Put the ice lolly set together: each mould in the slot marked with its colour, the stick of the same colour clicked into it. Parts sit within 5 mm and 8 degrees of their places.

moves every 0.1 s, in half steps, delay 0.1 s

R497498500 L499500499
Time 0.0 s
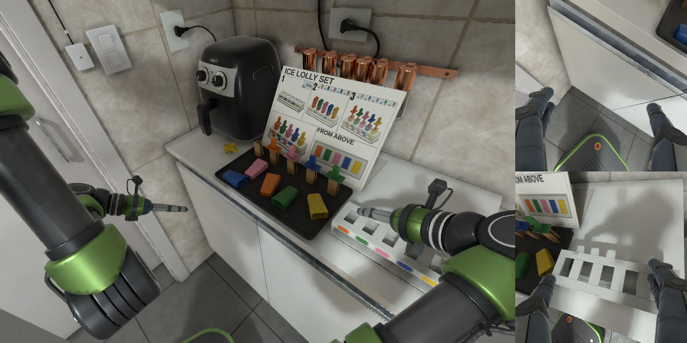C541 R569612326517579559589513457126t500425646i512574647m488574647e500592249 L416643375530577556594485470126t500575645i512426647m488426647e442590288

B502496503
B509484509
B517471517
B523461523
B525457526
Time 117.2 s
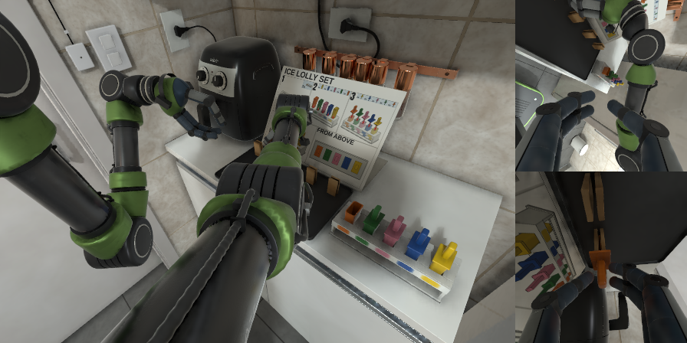C541 R508616417458582540431500428021t500481645i512519647m488518646e501558298 L475571371576560476559420488017t500518645i512483647m488483647e423605319

hold
hold
R499496496
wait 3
Rt500505500i500495500m500496500
hold
Rt500505500i500495500m500496500
Rt500505500i500495500m500495500
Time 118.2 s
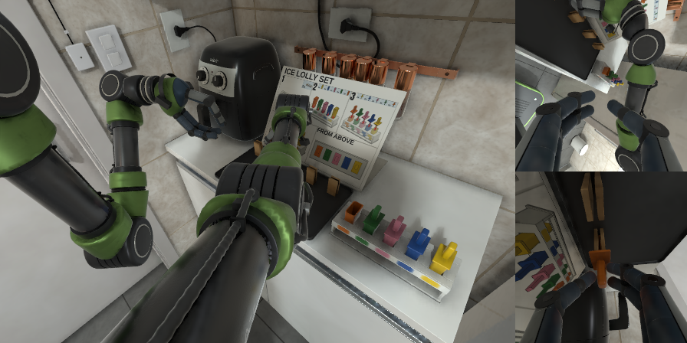C541 R508616418458582540431500428013t500485645i512515647m488515646e501558298 L474571371576560476559420488017t500518645i512483647m488483647e423605319

Rt500505500i500495500
Rt500501500i500499500m500495500
Rt500508496i500494497m500494497
Rt500516492i500487494m500488495
Rt500523487i500482491m500484492
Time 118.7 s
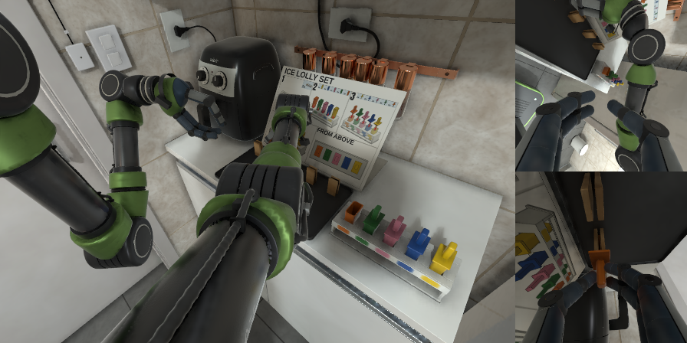C541 R508616417458582540431500428008t500488645i512512647m488512647e501558298 L474571371576560476559420488017t500518645i512483647m488483647e423605319

R499496496t500521488
Rt500521489i500482492m500483492
hold
R499486496500500500500
R499468496
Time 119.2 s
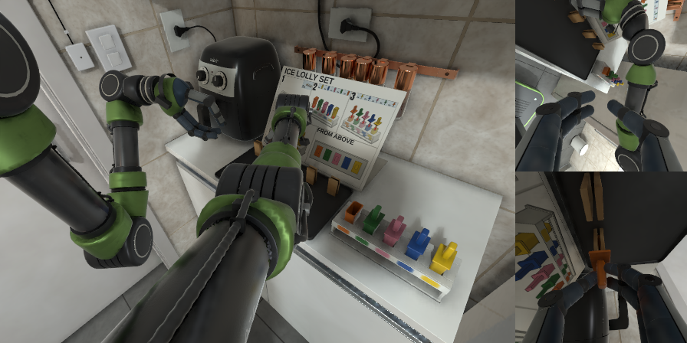C541 R508616417458582540431500428006t500489644i512512646m488512646e501558298 L474571371576560476559420488017t500518645i512483647m488483647e423605319

R499438496
R499410496
R506396486497506500500
R521398467492516500500
R542424443486532496500
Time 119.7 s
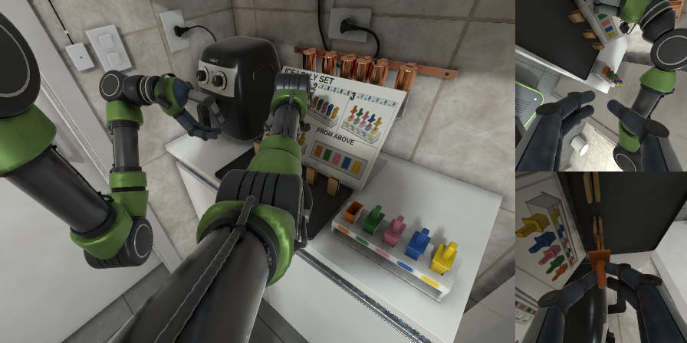C541 R509601417459582540429499429006t500489644i512512646m488512646e501560297 L474571371576560476559420488017t500518645i512483647m488483647e423605319

R561460415480548496500
R573488396480562496500
R576502385483570496500
R577504379487574495500
R575500378490578495500
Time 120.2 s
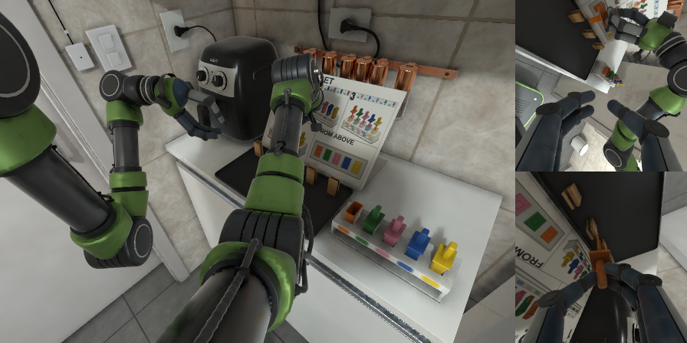C541 R522595399476587543409495460006t500489644i512512646m488512646e500571289 L475571371576560476559420488017t500518645i512483647m488483647e423605319

R573494378495578494500
R571490376497580494500
R568488376502578493500
R567484374503578492500
R566484373506576492500t500520490
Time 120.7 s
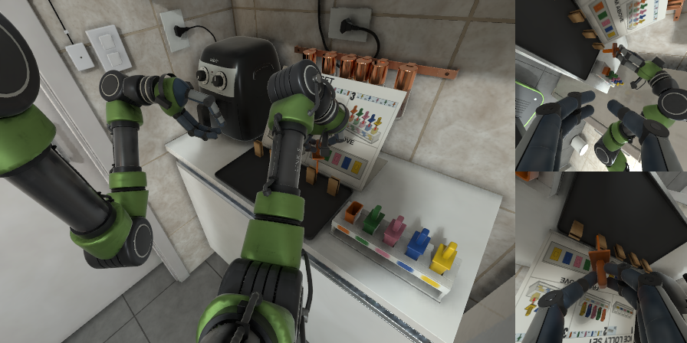C541 R537593375504588547401498514006t500489644i512512646m488512646e498583278 L474571371576560476559420488017t500518645i512483647m488483647e423605319

R564484371509576492500
R558492377510572491500
R552500385510568491500
R539512406509554492500
R526520436506536495500
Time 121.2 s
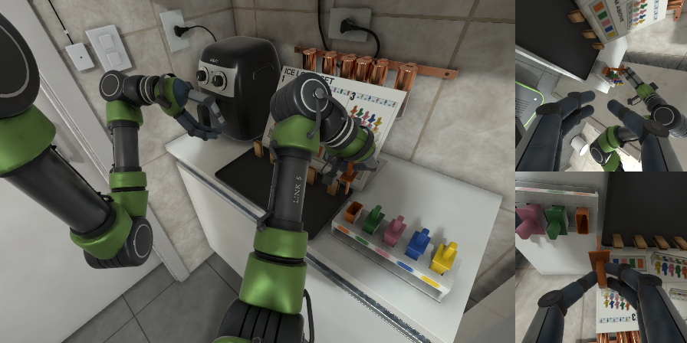C541 R550591350533584544420500560006t500489644i512512646m488512646e497591267 L474571371576560476559420488017t500518645i512483647m488483647e423605319

R515522462503520494500
R507516481500510497500
R502508490
R500504494
hold
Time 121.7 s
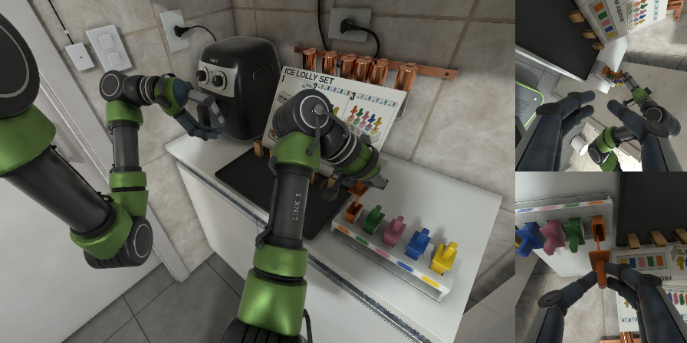C541 R553595344540582541428500570006t500489644i512512646m488512646e497594262 L474571371576560476559420488017t500518645i512483647m488483647e423605319

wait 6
R500500497
Rt500519491i500481492m500482492
hold
hold
R500506497504496502500
R500518497507492505500
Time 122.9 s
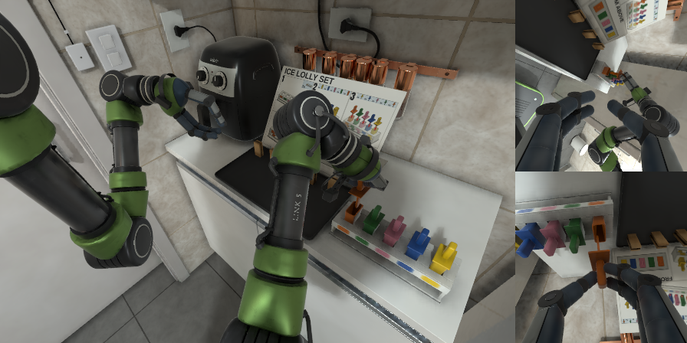C541 R553595344540582541428500570006t500489644i512512646m488512646e497594262 L474571371576560476559420488017t500518645i512483647m488483647e423605319

R502536496
R500552494504496502500
R499564496503498500500
R497566497
R499554499
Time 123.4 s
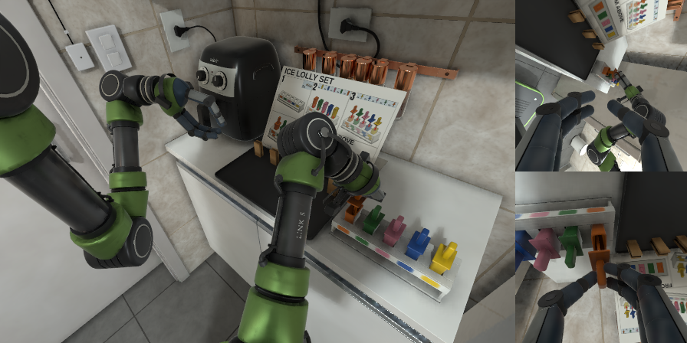C541 R553604344537581545426497567006t500489644i512512646m488512646e496596257 L475571371576560476559420488017t500518645i512483647m488483647e423605319

R499540499
R500526497
R500526494
R502526496
R502528496
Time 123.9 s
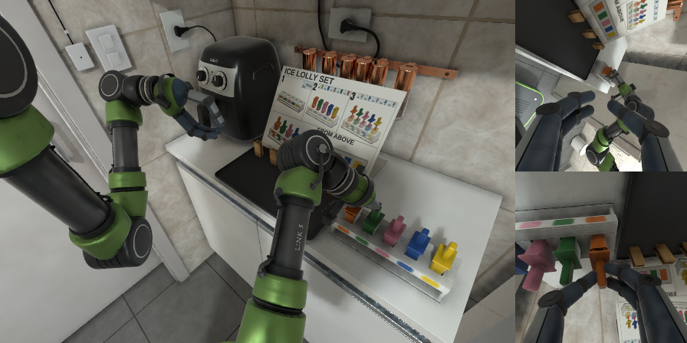C541 R553611344537581545426497567006t500489644i512512646m488512646e495598254 L474571370576560476559420488017t500518645i512483647m488483647e423605319

hold
hold
hold
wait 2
R500512494t500510496i500490496m500491496
R500510494t500499500i500499500m500499500
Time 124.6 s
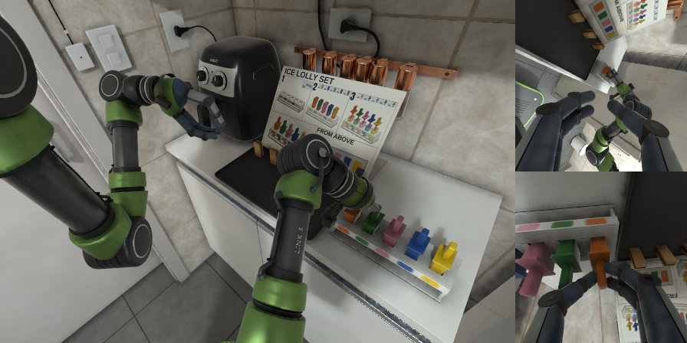C541 R553612344537581546426496567006t500489644i512512646m488512646e495598254 L474571371576560476559420488017t500518645i512483647m488483647e423605319

R502506496t500498500i500501500m500501500
R500502494t500497500i500503500m500503500
R497476494t500497500i500504500m500504500
R493454490t500492500i500509500m500508500
R488424484t500483500i500516500m500515500
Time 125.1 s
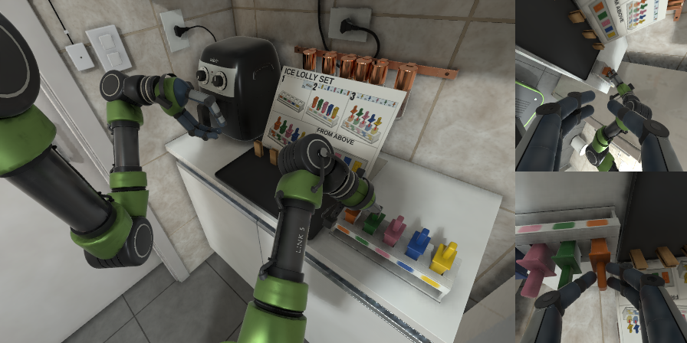C541 R553612344537581545426497567014t500485645i512516646m488516646e495598254 L475571371576560476559420488017t500518645i512483647m488483647e423605319

R481410476t500482501i500517500m500517500
R467434457496494501500
R449474435494486503500
R438516416494478503500
R432542405497474500500
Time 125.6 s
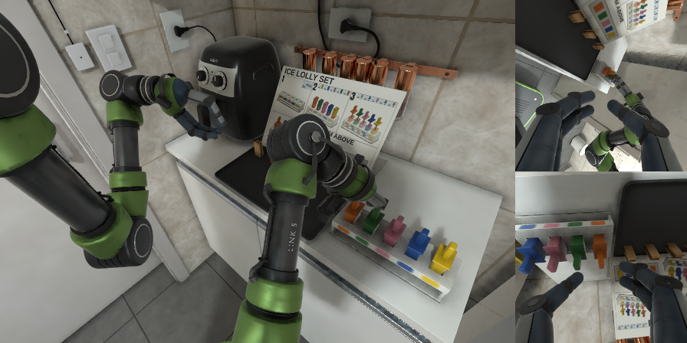C541 R547600336534583545423498564050t500466646i512533647m488533646e494598253 L474571371576560476559420488017t500518645i512483647m488483647e423605319

R434548406501470499500
R439544412504470499500
R451532431503474500500
R466522450503482500500
R480514472501490501500
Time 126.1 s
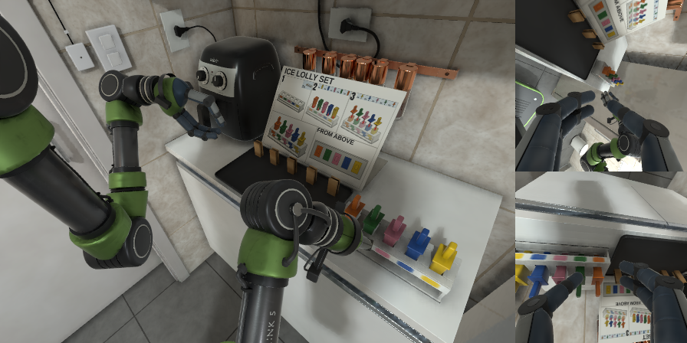C541 R534609319525582551412498547051t500465646i512534647m488534646e486605228 L474571370576560476559420488017t500518645i512483647m488483647e423605319

hold
R496502493
hold
hold
hold
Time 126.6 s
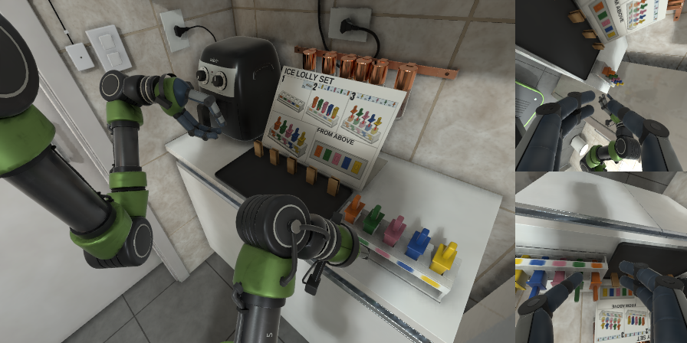C541 R533610317523582552411497545051t500465646i512534647m488534646e485605223 L475571371576560476559420488017t500518645i512483647m488483647e423605319

hold
hold
hold
hold
hold
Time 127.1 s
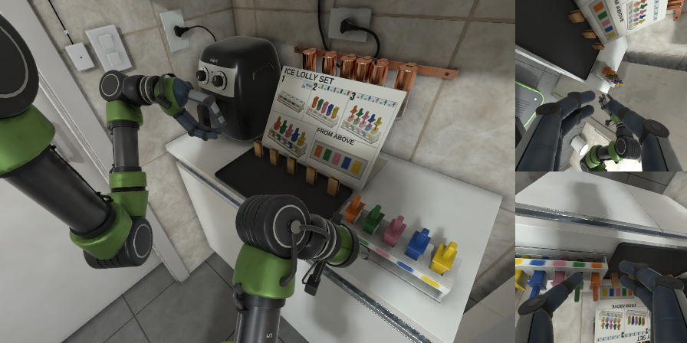C541 R533610317523582552411497545051t500465646i512534647m488534646e485605223 L475571371576560476559420488017t500518645i512483647m488483647e423605319

done
